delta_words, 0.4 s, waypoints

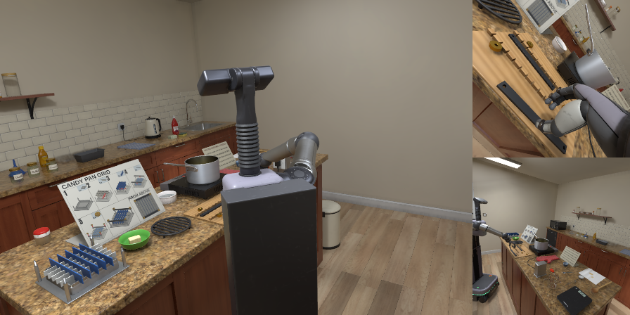R 17 583 1504, 0 100 0, -84 0 55, 30, tips 12 18 105, 20 61 105, 5 60 105, -8 34 55. Base. Camera 657, -2 26 97, 100 8 0

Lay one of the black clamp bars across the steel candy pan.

R left 4 down 53 away 7 tipaway 0 close 1t500500500i500500500m500500500 B500500500
